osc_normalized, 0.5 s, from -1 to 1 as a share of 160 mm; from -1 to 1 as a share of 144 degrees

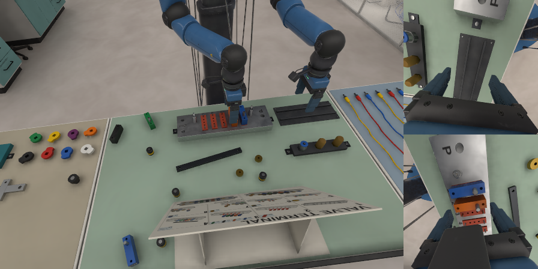R 401 -66 84, 0 0 -100, 100 -8 0, 88. L 420 217 87, 0 0 -100, -100 9 0, 88. Base. Camera 913 -233 659, -60 5 -80, 19 98 -7

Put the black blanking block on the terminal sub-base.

[-0.081, -0.753, 0.006, 0.000, 0.000, -0.022, -0.95, 0.000, 0.000, 0.000, 0.000, 0.000, 0.000, -0.88, 0.000, 0.000, 0.000]
